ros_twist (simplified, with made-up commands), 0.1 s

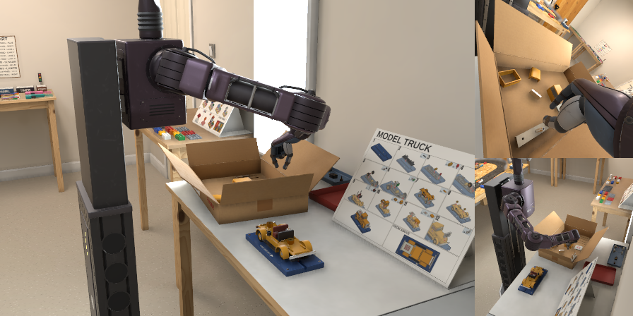R 421 -41 144, -2 3 -100, -52 86 3, 7, tips 13 25 104, 13 52 105, 5 36 62, -8 34 55, -18 33 50. Base. Camera -273 -1261 575, 39 88 -28, 91 -41 -1

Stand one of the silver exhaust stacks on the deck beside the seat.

twist: {linear: {x: 0.094, y: 0.180, z: -0.114}, angular: {x: -0.06, y: -0.06, z: 0.38}}
gripper: {position: 0.012}
thumb: {thumb_x: 0.000, thumb_y: 0.000, thumb_z: 0.000}
index: {index_x: 0.000, index_y: 0.000, index_z: 0.000}
middle: {middle_x: 0.000, middle_y: 0.000, middle_z: 0.000}
ring: {ring_x: 0.000, ring_y: 0.000, ring_z: 0.000}
little: {little_x: 0.000, little_y: 0.000, little_z: 0.000}
cmd_vel: {linear: {x: 0.000, y: 0.000}, angular: {z: 0.00}}
